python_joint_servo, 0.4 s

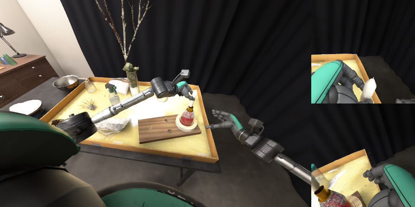R joints 26 64 -55 112 11 -13 119, 489 -133 157, 25 83 -49, 96 -27 3, 96, tips 15 -13 123, 21 105 124, 4 106 125, -13 107 122, -28 105 102. L joints 37 33 -45 111 31 -53 82, 522 -11 248, 16 -74 -66, -99 -16 -5, 6, tips 16 -32 124, 15 -62 125, 7 -45 63, -10 -43 56, -22 -42 51. Torso joints 433. Base. Head 20 44. Camera 79 27 592, 67 25 -70, 34 -94 0
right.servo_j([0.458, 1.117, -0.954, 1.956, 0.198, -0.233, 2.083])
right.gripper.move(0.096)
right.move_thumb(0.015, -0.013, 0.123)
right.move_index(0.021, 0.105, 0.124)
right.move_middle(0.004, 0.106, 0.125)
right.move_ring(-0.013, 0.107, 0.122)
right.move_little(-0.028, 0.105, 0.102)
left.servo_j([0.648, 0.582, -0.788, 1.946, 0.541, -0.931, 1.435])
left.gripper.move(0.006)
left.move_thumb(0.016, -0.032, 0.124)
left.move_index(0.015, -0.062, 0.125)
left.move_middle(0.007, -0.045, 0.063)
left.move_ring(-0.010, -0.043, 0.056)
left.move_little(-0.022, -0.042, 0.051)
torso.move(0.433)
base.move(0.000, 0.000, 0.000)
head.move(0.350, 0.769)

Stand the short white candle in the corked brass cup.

right.servo_j([0.458, 1.117, -0.955, 1.956, 0.199, -0.232, 2.083])
right.move_thumb(0.016, -0.012, 0.124)
right.move_index(0.021, 0.106, 0.124)
left.servo_j([0.649, 0.569, -0.795, 1.936, 0.528, -0.930, 1.436])
left.gripper.move(0.000)
left.move_thumb(0.017, -0.050, 0.118)
left.move_index(0.019, -0.044, 0.118)
left.move_ring(-0.010, -0.043, 0.055)
left.move_little(-0.021, -0.041, 0.051)
